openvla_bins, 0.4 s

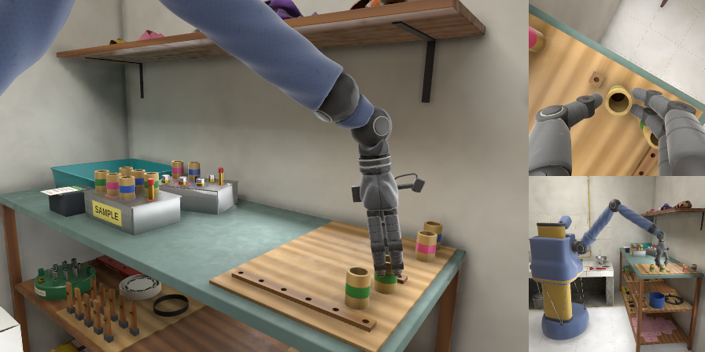R 243 164 750, 16 98 15, -23 18 -96, 47, tips 0 -35 177, 15 34 179, -15 34 178. Base. Camera 372, 2 -98 -19

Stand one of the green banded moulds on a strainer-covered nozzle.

127 130 128 128 128 128 75 128 130 128 128 126 128 128 126 128 128 128 128
